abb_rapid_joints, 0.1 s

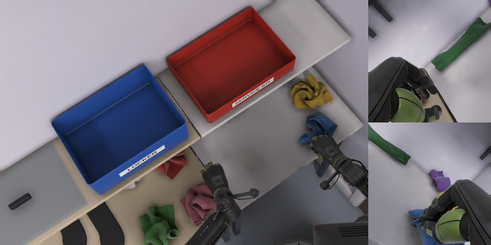R joints -23 21 4 127 6 -39 17, 414 -280 49, 47 -1 -88, 88 -1 47, 0, tips 14 42 124, 23 49 125, 5 51 127, -13 47 122, -28 49 109. L joints 60 40 -84 114 9 -62 75, 519 79 103, 33 -9 -94, -91 24 -35, 18, tips 15 -30 124, 21 -63 126, 4 -63 125, -13 -64 121, -27 -65 110. Torso joints 427. Base. Camera 51 321 1932, 36 -13 -92, -55 -83 -10
T_ROB_R: MoveAbsJ [-23.1,21.1,3.8,127.1,5.7,-39.1,16.5], vmax, fine, tool0;
T_ROB_R: g_MoveTo 0.0;
T_ROB_R: Set_thumb [14.4,42.2,124.4];
T_ROB_R: Set_index [22.5,49.2,125.3];
T_ROB_R: Set_middle [5.4,50.6,126.6];
T_ROB_R: Set_ring [-13.0,46.9,122.0];
T_ROB_R: Set_little [-28.1,49.4,109.4];
T_ROB_L: MoveAbsJ [59.7,40.5,-84.5,113.9,8.7,-61.8,75.0], vmax, fine, tool0;
T_ROB_L: g_MoveTo 17.6;
T_ROB_L: Set_thumb [14.9,-30.5,124.3];
T_ROB_L: Set_index [21.2,-63.2,125.6];
T_ROB_L: Set_middle [3.8,-63.0,125.4];
T_ROB_L: Set_ring [-12.5,-63.9,121.4];
T_ROB_L: Set_little [-27.2,-65.3,109.6];
Set_torso [427.1];
Set_base [0.0,0.0,0.0];

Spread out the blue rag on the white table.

T_ROB_R: MoveAbsJ [-22.2,19.9,3.4,129.0,4.6,-39.9,16.5], vmax, fine, tool0;
T_ROB_R: Set_thumb [18.2,71.1,109.7];
T_ROB_R: Set_index [19.1,34.0,118.1];
T_ROB_R: Set_middle [5.0,40.2,120.8];
T_ROB_R: Set_ring [-13.0,46.9,122.1];
T_ROB_R: Set_little [-27.9,49.7,109.4];
T_ROB_L: g_MoveTo 17.9;
T_ROB_L: Set_thumb [15.0,-30.9,124.3];
T_ROB_L: Set_index [21.2,-63.2,125.7];
T_ROB_L: Set_middle [3.8,-63.0,125.7];
T_ROB_L: Set_little [-27.2,-65.4,109.6];
Set_base [0.1,0.0,0.0];
